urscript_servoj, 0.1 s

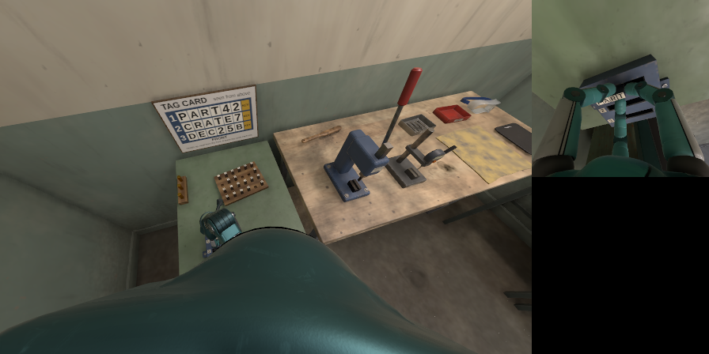R joints -43 -9 125 15 -82 165, 261 216 49, -9 -1 -100, -47 -88 6, 17, tips 0 -17 151, 14 8 152, -14 8 152. Torso joints 757. Base. Camera 99 9 788, 53 7 -84, 12 -99 0
servoj([-0.7484, -0.1608, 2.1885, 0.2537, -1.4316, 2.8808])
rq_move(226)
set_thumb([0.000, -0.017, 0.151])
set_index([0.014, 0.008, 0.152])
set_middle([-0.014, 0.008, 0.152])
set_torso([0.757])
set_base([0.000, 0.000, 0.0000])

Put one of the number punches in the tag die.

servoj([-0.7484, -0.1651, 2.1762, 0.2543, -1.4152, 2.8765])
set_thumb([0.000, -0.017, 0.152])
set_torso([0.770])
set_base([0.000, 0.000, -0.0002])
